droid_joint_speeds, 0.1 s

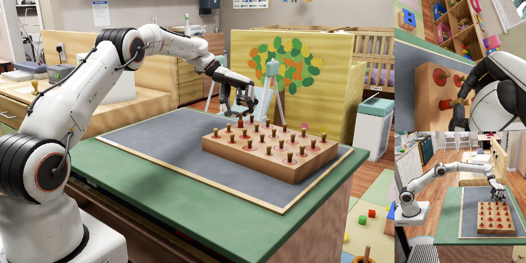R joints -15 53 50 -73 86 38, 825 29 98, -17 -32 -93, 75 -65 9, 2, tips 25 49 154, 26 80 156, 9 64 89, -15 61 79, -31 60 72. Torso joints 446. Base. Camera -171 -627 494, 70 62 -35, 65 -76 -3

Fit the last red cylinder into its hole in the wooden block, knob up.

[0.00, 0.04, 0.02, 0.01, -0.06, 0.07, 1.00, 0.000, 0.000, 0.000, 0.000, 0.000, 0.000, 0.000, 0.000, 0.000, 0.000, 0.000, 0.000, 0.000, 0.000, 0.000, 0.000, 0.000, 0.000, 0.00]
